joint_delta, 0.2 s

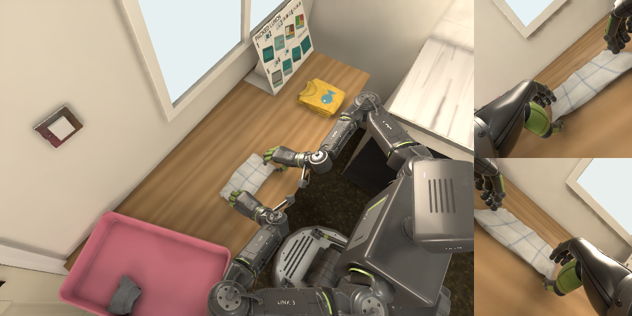R joints 80 44 -97 131 20 -79 89, 463 -95 32, 31 5 -95, 94 14 31, 42, tips 15 19 124, 21 75 125, 4 75 125, -13 76 121, -28 77 109. L joints 103 39 -123 131 21 -71 108, 465 105 32, 31 -6 -95, -94 12 -31, 42, tips 15 -18 124, 21 -75 125, 4 -76 125, -12 -76 122, -28 -77 109. Torso joints 286. Base. Camera 275 387 980, 30 -39 -87, -80 -60 -1

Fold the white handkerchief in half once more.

R507503508525512477502500t500500500i500500500m500500500r500500500l500500500 L514505503527513483502499t500500500i500500500m500500500r500500500l500500500 B500500500
